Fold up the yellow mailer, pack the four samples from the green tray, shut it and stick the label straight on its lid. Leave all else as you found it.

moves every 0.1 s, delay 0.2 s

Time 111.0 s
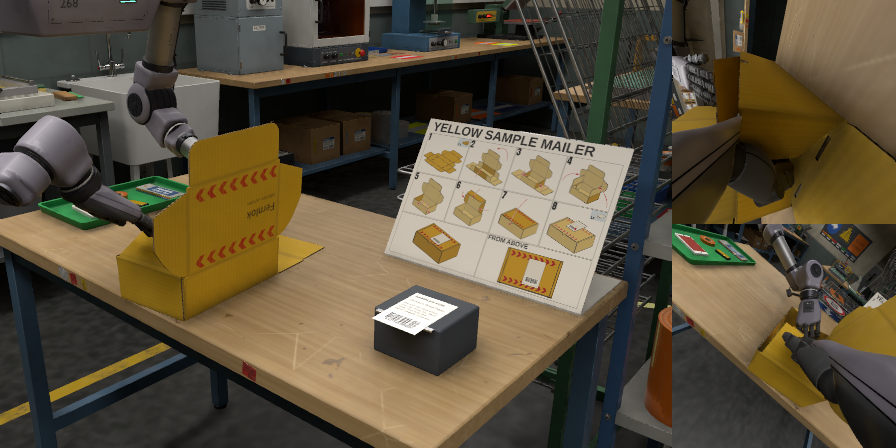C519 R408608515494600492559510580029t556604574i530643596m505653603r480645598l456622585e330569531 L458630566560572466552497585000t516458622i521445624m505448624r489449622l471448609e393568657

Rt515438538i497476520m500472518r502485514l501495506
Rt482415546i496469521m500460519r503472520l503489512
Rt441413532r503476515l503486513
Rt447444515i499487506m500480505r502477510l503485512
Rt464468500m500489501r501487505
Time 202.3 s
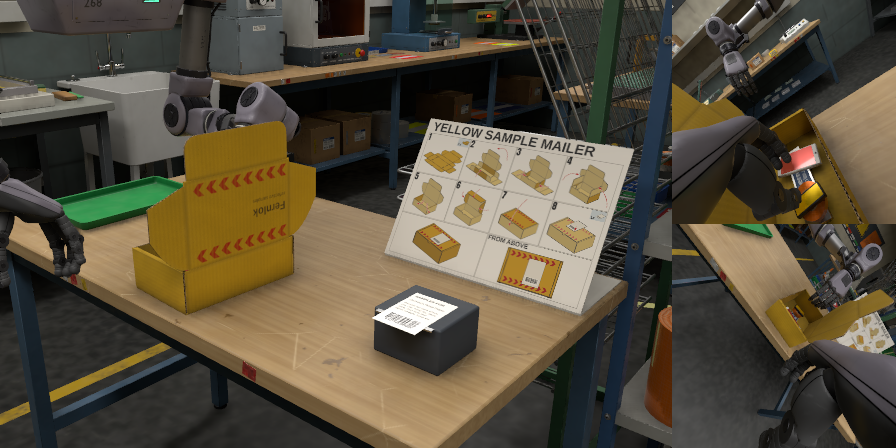C519 R392598480511595471560517578073t515503624i524591626m505591625r485591622l463588609e312547518 L446600564499600496556504582034t515478624i523429625m505429625r487428622l467428609e418573646

L507472500485493504500t500512500i501489500m500489500r499489500l498490500
L507471499484493504500t500512500i501489500m500488500r499489500l498492500
L507471499485493503500i501492500r499491500l499494500
L506472500485493503500
L507472499485493503500r500498500
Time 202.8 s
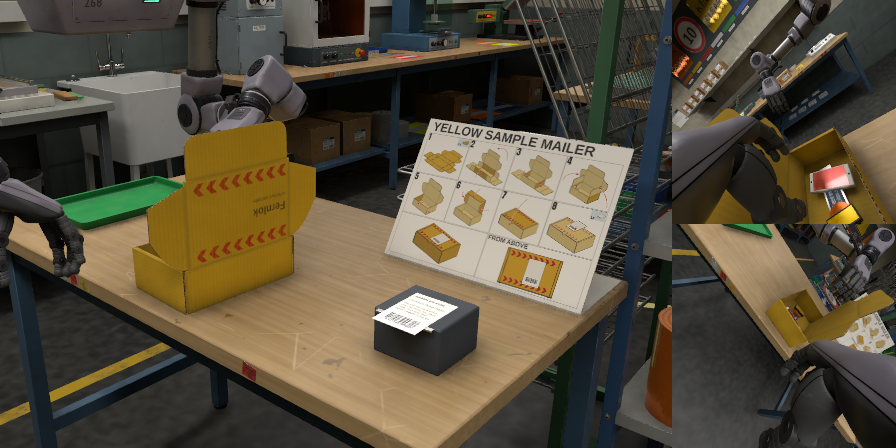C519 R392598480511595471560517578073t515503624i524591626m505591625r485591622l463588609e312547518 L449583563495595470545529584066t515494624i524413625m505412625r486412622l464414609e425573657

L507472499485493503500l500498500
L507472499485493503500l499498499
L506473499485493503500l499498499
L506472499484493503500
L506473499485493503500
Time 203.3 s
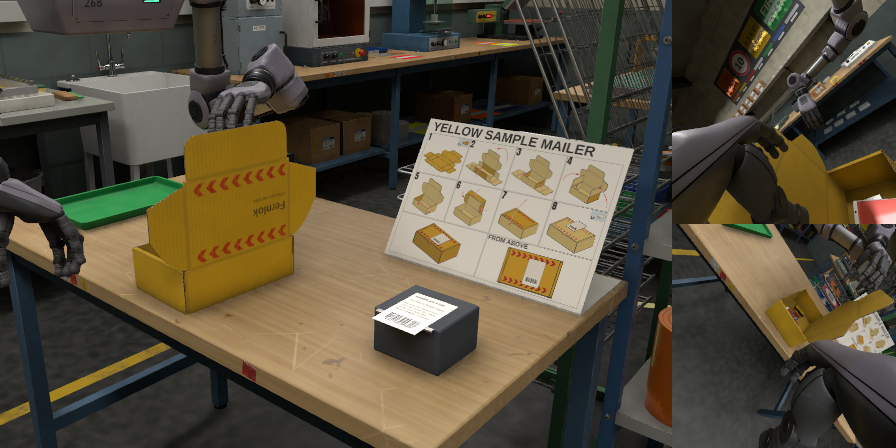C519 R392598480511595471560517578073t515503624i524591626m505591625r485591622l463588609e312547518 L453569562494585447534551579072t515497624i524410625m505410625r485409622l463411609e427571666

L506474499486493503500
L504484499491495502500
L502495499496498501500
hold
hold
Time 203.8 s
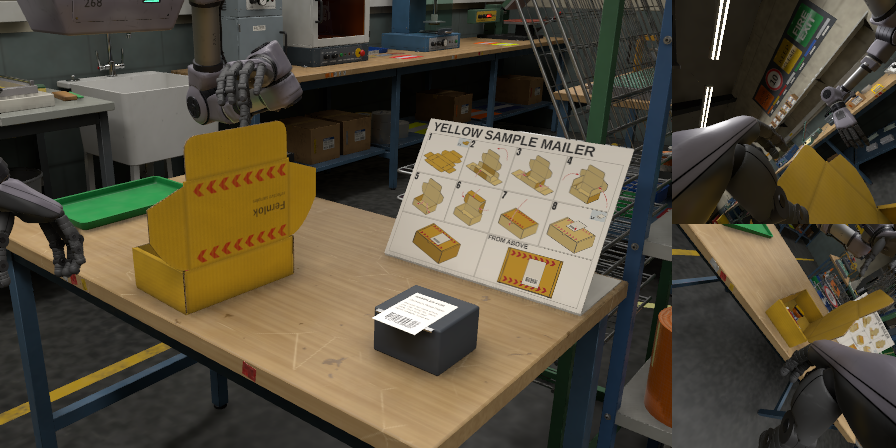C519 R392598480511595471560517578073t515503624i524591626m505591625r485591622l463588609e312547518 L455556560497570428522570567072t515497624i524410625m505410625r485409622l464413610e425570671

hold
hold
R500500501 L499500501
R499500501 L498500501
hold
hold
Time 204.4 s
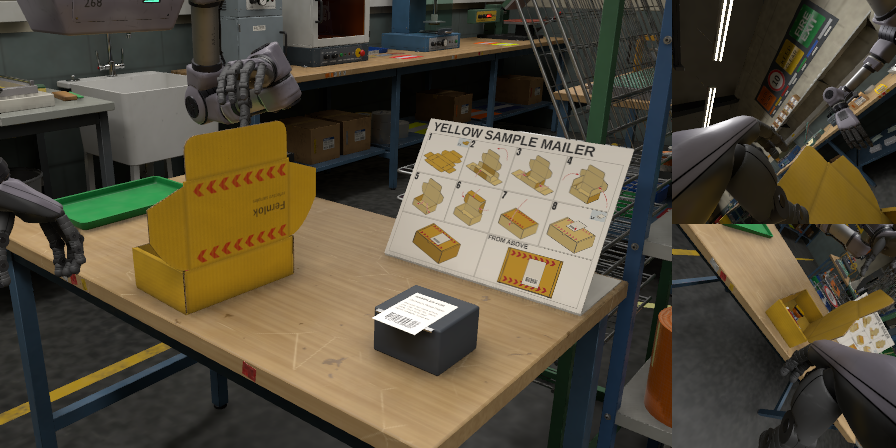C519 R392598480511595471560517578073t515503624i524591626m505591625r485591622l463588609e312547518 L455556560497569427522571567072t515497624i524410625m505410625r485409622l464413610e424570671

hold
Li500499500
Lt516491502i501491499m500496501r500499500
Lt545467494i503475492m500483501r499490499l499493498
Lt556441477i504460482m500460494r498475496l496483493
Lt538424459i504463480m500452485r496456483l495476487
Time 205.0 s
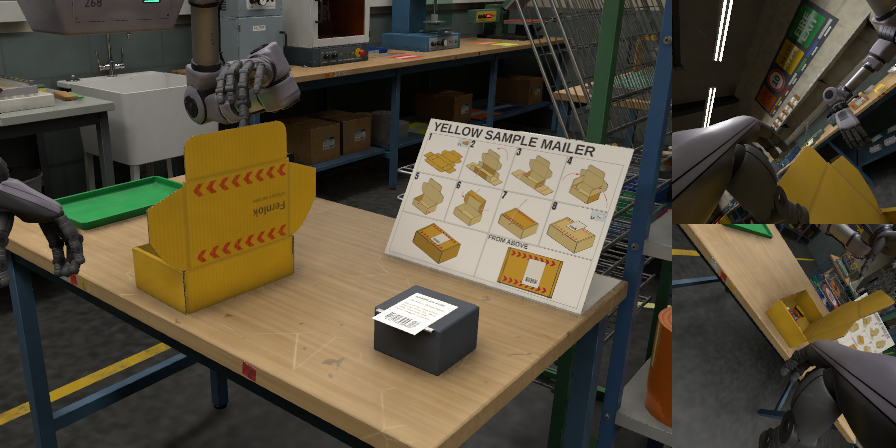C519 R392598480511595471560517578073t515503624i524591626m505591625r485591622l463588609e312546518 L455556561497569427522571567072t524493625i525405625m505407626r485408622l464413610e424570671

Lt499428456i503472480m500461482r496462482l494474482
Lt483454470r498478486l495477480
Lt484479487i501493493m500490491r499490491l497487487
Lt495495497i500497496m500493492r499493493
Lt495497499l499497496
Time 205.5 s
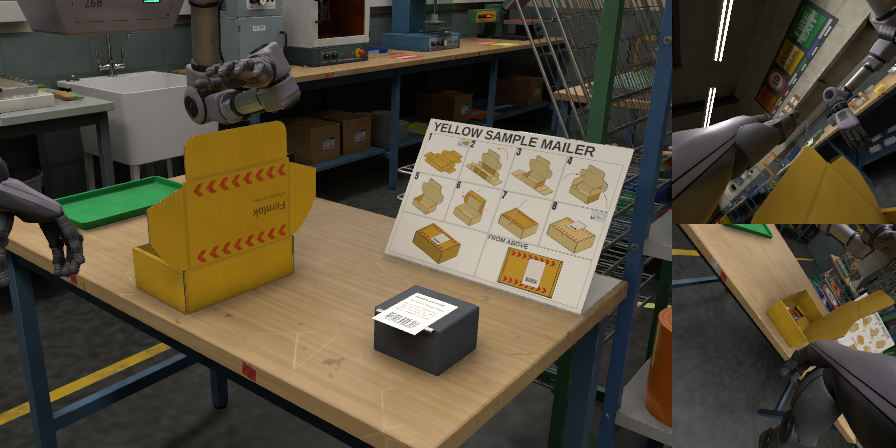C519 R392598480511595471560517578073t515503624i524591626m505591625r485591622l463588609e312546518 L455556561497569427522571567032t565404578i530360600m505354610r481362605l457385594e424570671

Rt516509502i501509498m500504501r500501500 Ll499497497
Rt544533495i503526492m500517500r499510499l499503499
Rt556559478i504541482m500539494r498525495l498510496
Rt538576459i504537479m500548485r496544483l495523487 Ll500498497
Rt499573455i503525482m500539482r496538482l494528481 Ll500499499
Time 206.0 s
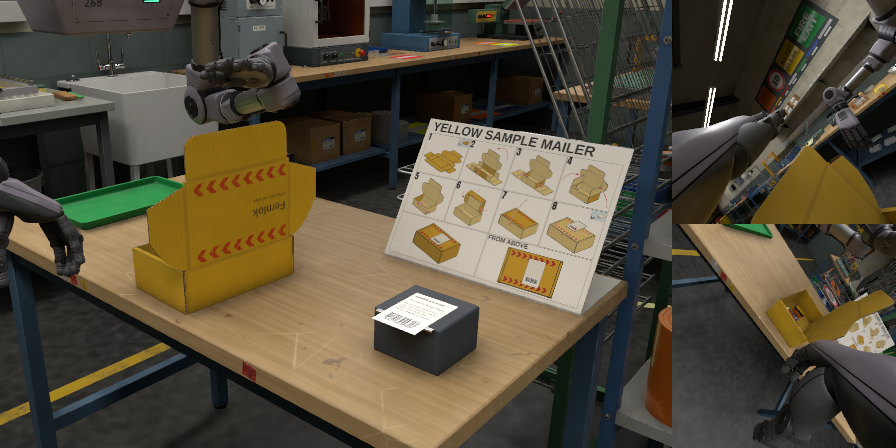C519 R392598480511595471560517578072t533511626i525600624m505596626r485593622l463589609e312546518 L455556561497569427522571567030t556397575i530357597m505347602r480355598l456379586e424570671

Rt484546470i502513488l495520484
Ri501508492m500510491r499510491 Ll500501501
Rt494505497m500507493r499507493l499504496
R501500500t495504498l499504495 L502503498
R504501501 L509518490
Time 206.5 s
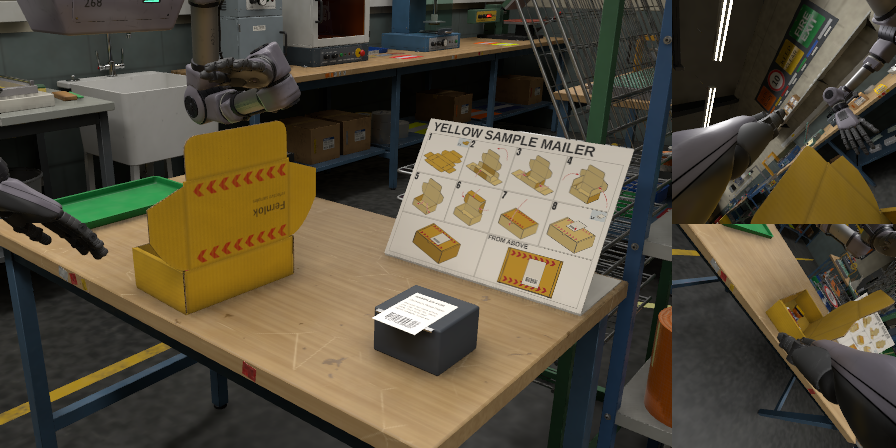C519 R392598480511595471560517578030t560601576i530642598m505649606r480641602l457618589e312546518 L455556561497569427522571567030t555397575i530357597m505347602r480355598l456378585e424570671

R508501501l500501499 L517534482
R509500501l500499501 L519542479
R510500501t501500500 L518543481
R510500501l500500499 L510535489
R510501501l500502497 L502525498
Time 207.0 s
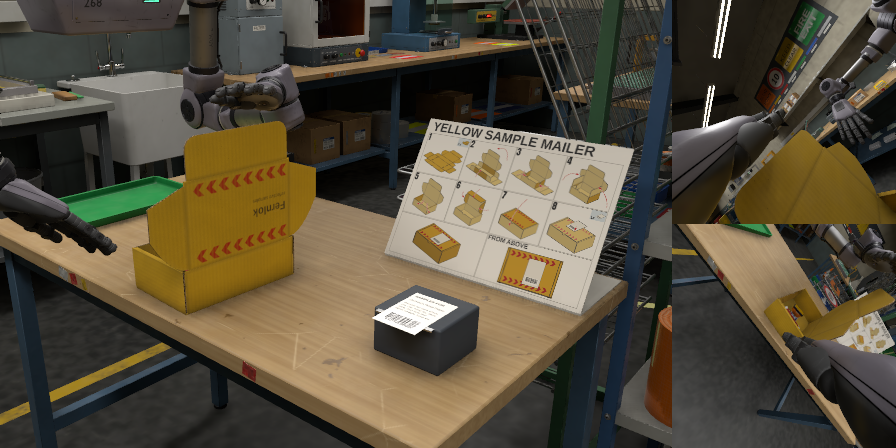C519 R395599480511595471560517578029t556604574i530643597m505653602r480645598l456621587e314549518 L461568554497569427522571567030t555397575i530357596m505347602r480355598l456378586e422572663

R509501501 L492513508
R509500502t499500500 L485508515
R508501502 L482509517
R509501502 L483510515
R510500501 L485511512l501503503
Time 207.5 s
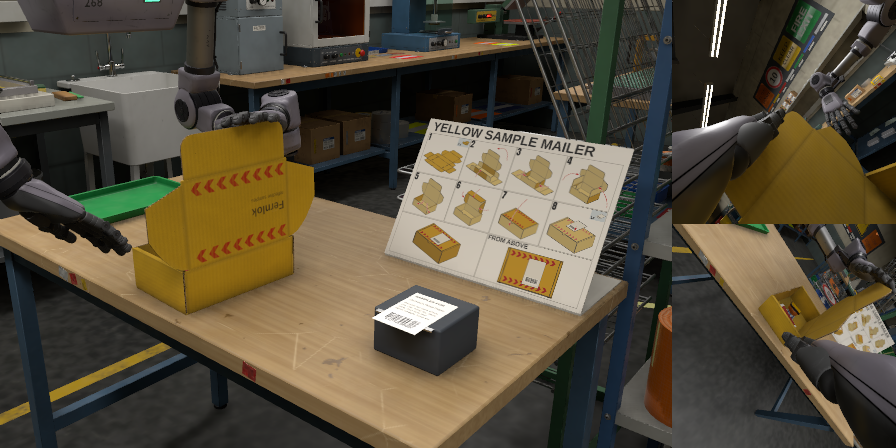C519 R400599481511595471560517578029t556604574i530643597m505653602r480645598l456622585e321553519 L460578555499569427523571567030t555397575i530357596m505347602r480355598l455376583e417570665

R509500501 L487513511l501503504
R508500501 L489515509501501503500
R509500501 L491516506l501504505
R510500501 L493517504
R509500500 L495516502l501504505
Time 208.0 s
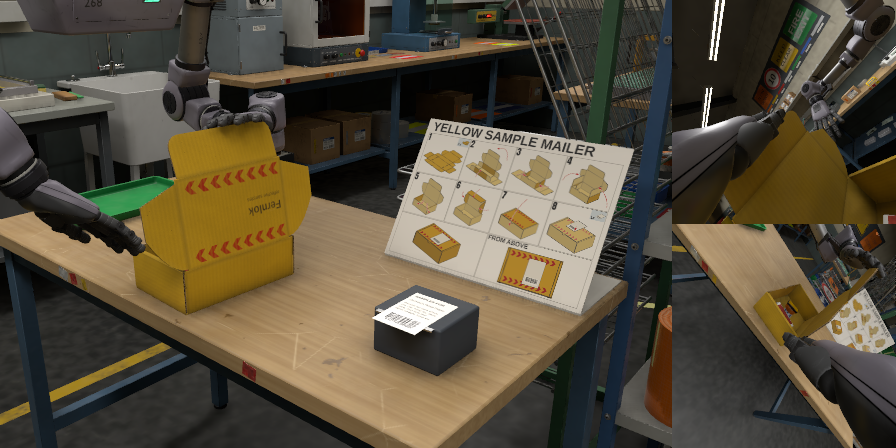C519 R405599481511595471560517578029t556604574i530643597m505653602r480645598l456622585e325555520 L454580561500568427524571566030t555397575i530357596m505347602r480355597l455375582e411568669

R509500501 L497514501l501503504
R508500501 L498513501
R505500501 L498509501
R502500500 Ll500501501
hold
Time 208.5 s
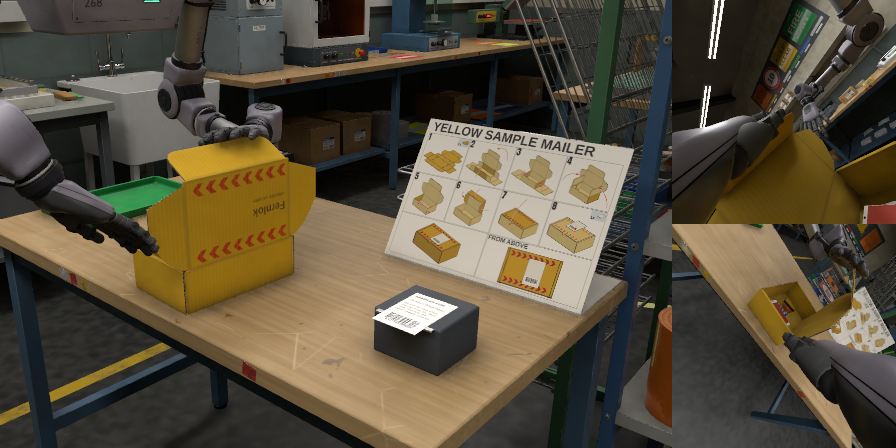C519 R410599482511595471560517578029t556604574i530643597m505653602r480645598l456622585e331558520 L452587563498569427523571567030t555397575i530357596m505347602r480355598l456380588e408567670

L500502499
L500503499l500499499
L503508497
L506513494l500499499
L512516488l500499499
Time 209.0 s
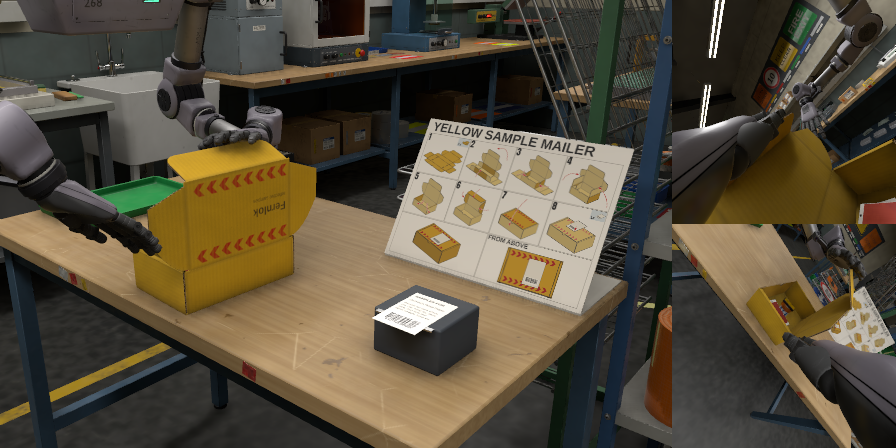C519 R411599482511595471560517578029t556604574i530643597m505653602r480645598l456622585e331558520 L452588563498569427522571567030t555397575i530357596m505347602r480355598l456379587e408567670

L518515485501500500500
L524507491505498497500
L528500501511497493500
L529496507513496491500
L529495507513495491500i500501501
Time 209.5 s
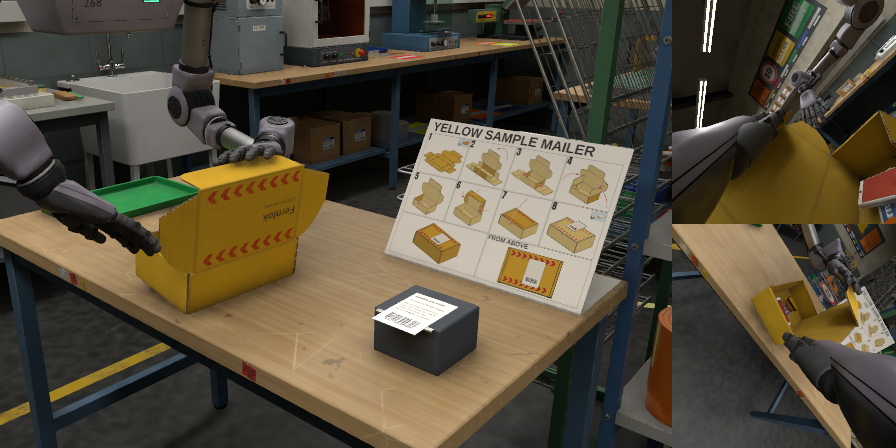C519 R410599482511595471560517578029t556604574i530643597m505653602r480645598l456622585e331558520 L463594558503574433525564573030t555397575i530357596m505347602r480355598l456378585e418570666

L527495506513495491500m500501502
L525495505512496491500i500500501m500501502
L516497504508497494500
L506500502503499498500m500504505
Lm500505506
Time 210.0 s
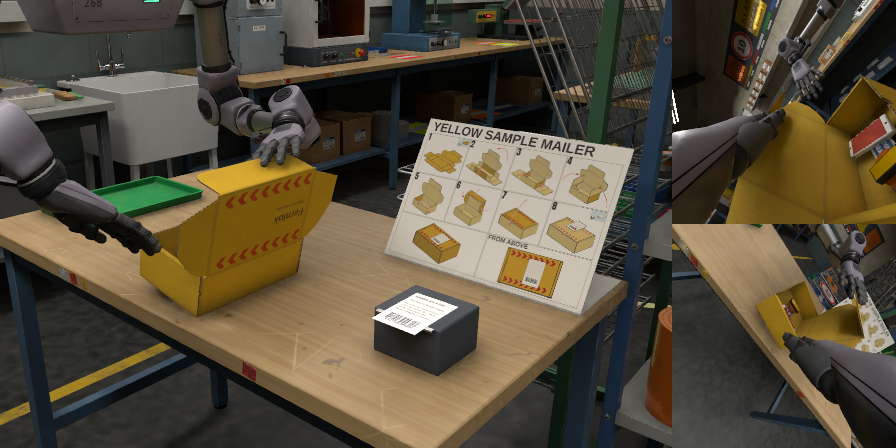C519 R411599482511595471560517578029t556604574i530643597m505653602r480645598l456622585e331558520 L476591562520584450528544585032t555397575i530357597m505343597r480355598l456378585e432570671

L499502500m500505507
Lm500506508
hold
Li500499499m500506507
Li500499499
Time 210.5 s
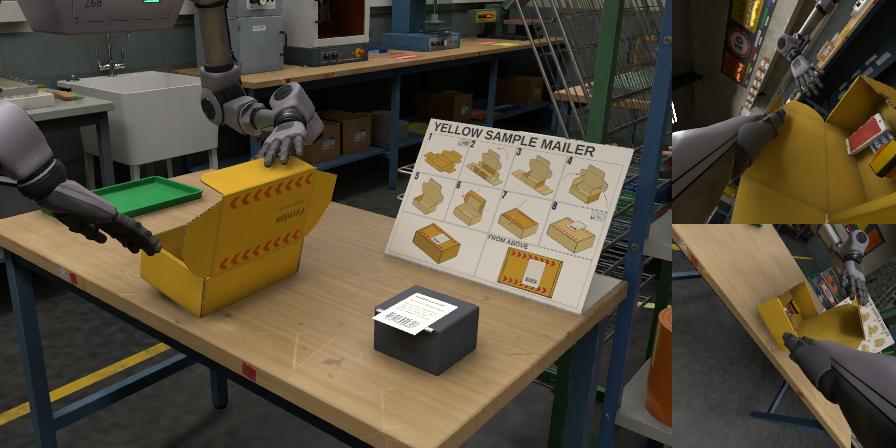C519 R411599482511595471560517578029t556604574i530643597m505653602r480645598l456622585e331558520 L477591562521584451527544586031t555397575i530357598m505343598r480355598l456378585e434570671

Lm500507507
Li500498497m500508509
R497496499501502499500 L498503502m500507508
R491484494503505497500 L495503504i500497496m500508508
R485475491506507494500 L491503507m500506505
